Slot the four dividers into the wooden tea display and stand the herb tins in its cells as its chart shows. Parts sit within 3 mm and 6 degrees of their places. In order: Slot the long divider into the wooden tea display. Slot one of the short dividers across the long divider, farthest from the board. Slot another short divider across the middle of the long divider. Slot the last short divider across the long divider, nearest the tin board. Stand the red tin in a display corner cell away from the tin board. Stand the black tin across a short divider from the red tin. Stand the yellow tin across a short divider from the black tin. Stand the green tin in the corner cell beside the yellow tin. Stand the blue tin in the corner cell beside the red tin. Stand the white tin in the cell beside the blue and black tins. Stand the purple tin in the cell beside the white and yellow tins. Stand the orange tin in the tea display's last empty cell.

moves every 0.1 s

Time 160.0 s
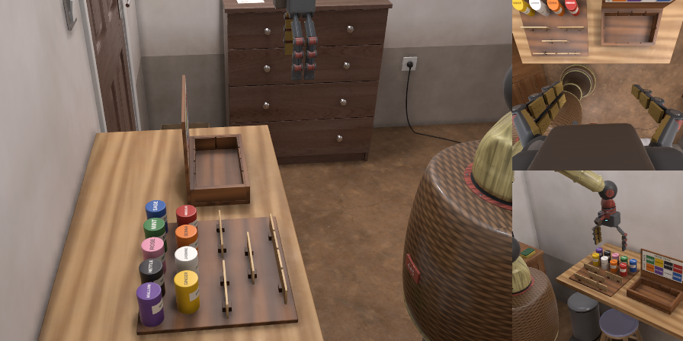C533 R521615525500600500487500599132e595491473

hold
hold
hold
hold
hold
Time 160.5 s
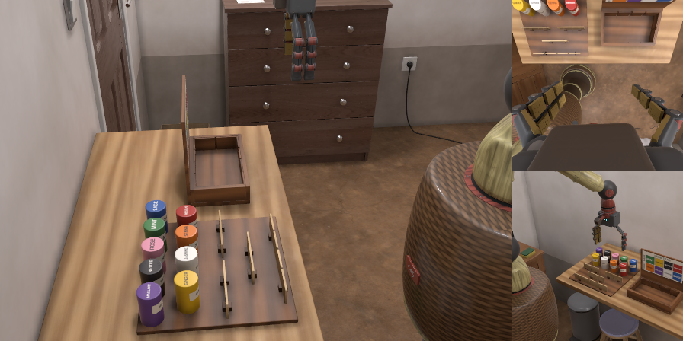C533 R521615524500600500487500599132e595491473

hold
hold
hold
R500506493500498500460
R499515487500496500460
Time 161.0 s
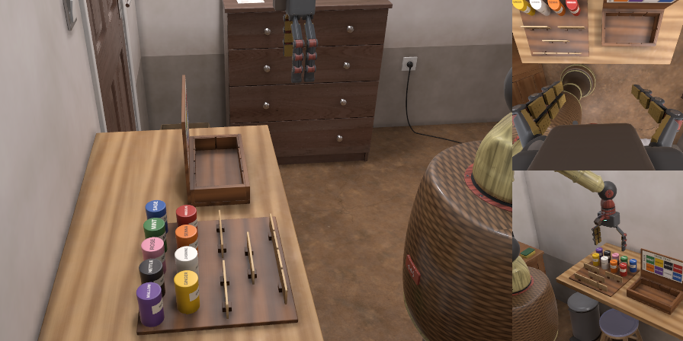C533 R521616523500600500485500599132e594491473

R498523481500490500460
R497524478500485500500
R497524478500481500460
R497524479500480501460
R498523480500481501460
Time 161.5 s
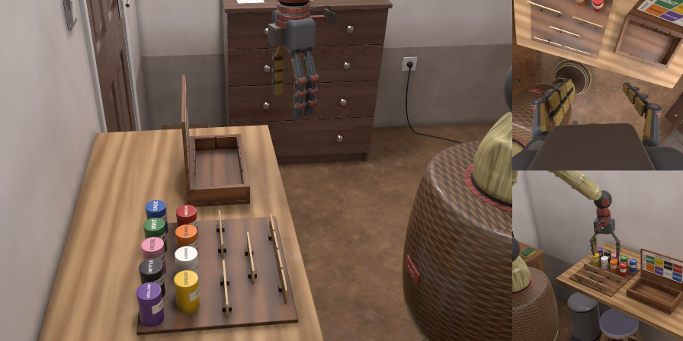C533 R519630513500600500457500590100e589494473

R498523480499481501460
R497522480499481501460
R497523479500480500460
R498524479500480500460
R497523480500481500460
